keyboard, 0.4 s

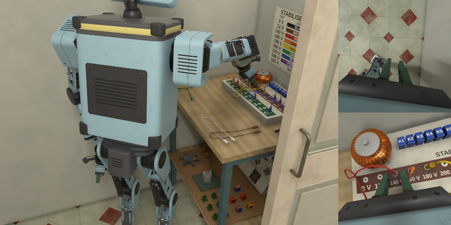R 470 799 1638, 53 83 18, 33 -1 -94, 30. L -409 1208 1303, -25 97 -7, -14 4 99, 20. Base. Camera 1682, -1 52 86, 100 2 0

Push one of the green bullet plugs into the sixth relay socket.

R> a22 r48 s7 q1 j1
